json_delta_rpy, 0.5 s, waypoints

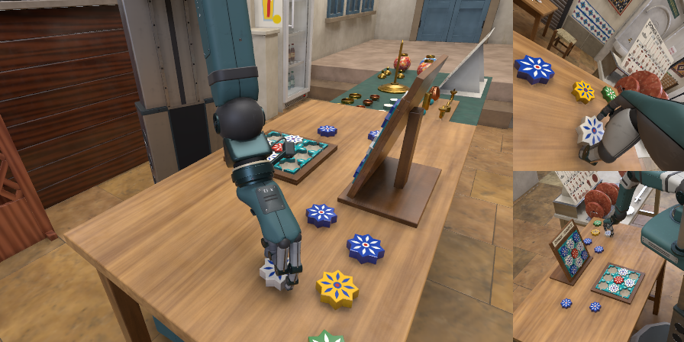R 659 -72 22, 1 -3 -100, 99 -11 2, 37, tips 15 11 125, 15 82 125, 6 44 74. Base. Camera 954 -259 392, -77 41 -49, 48 87 -4

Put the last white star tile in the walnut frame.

{"arm": {"position": {"x": 0.1, "y": 0.0, "z": 0.1}, "rotation": {"roll": -0.1, "pitch": 0.0, "yaw": -0.1}, "grip": 0.16, "thumb": {"thumb_x": 0.0, "thumb_y": 8.0, "thumb_z": -0.9}, "index": {"index_x": 0.5, "index_y": -10.2, "index_z": -0.8}, "middle": {"middle_x": 0.0, "middle_y": 0.0, "middle_z": -2.0}}, "base": {"forward": 0.1, "left": 0.0, "turn_left": 0.0}}
